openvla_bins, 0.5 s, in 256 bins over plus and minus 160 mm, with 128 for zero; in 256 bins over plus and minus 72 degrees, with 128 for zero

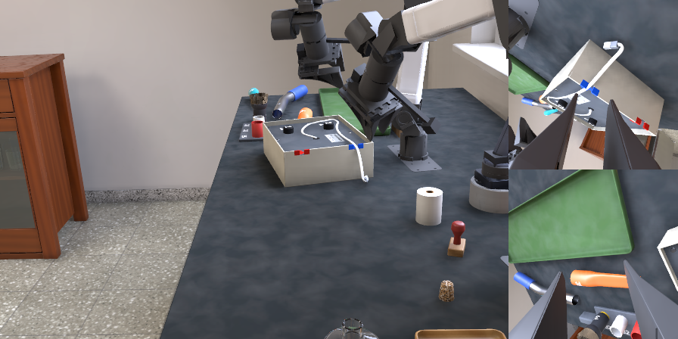R 223 -238 1518, 27 61 75, -12 79 -60, 60. L 246 -74 1192, -8 50 86, -80 48 -35, 31. Camera 478, -5 -94 -34

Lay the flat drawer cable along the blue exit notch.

128 128 128 128 128 128 203 128 124 157 126 161 178 95
